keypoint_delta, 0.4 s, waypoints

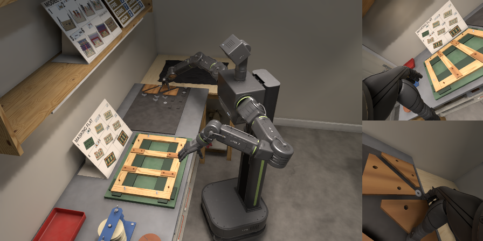R -164 1216 2097, -1 100 2, -55 -3 84, 76, tips 12 -8 104, 19 80 105, 2 82 105, -10 74 102, -23 74 92. L 17 959 990, 0 100 0, 100 0 -2, 81, tips 13 10 103, 18 -89 104, 3 -90 105, -11 -90 102, -24 -88 86. Base. Camera 1243, -2 60 80, 100 3 0

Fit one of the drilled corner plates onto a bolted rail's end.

R498430483502498511506502477t500515503i499492501m501494500r500500500l500501500 L500500500 B500500500
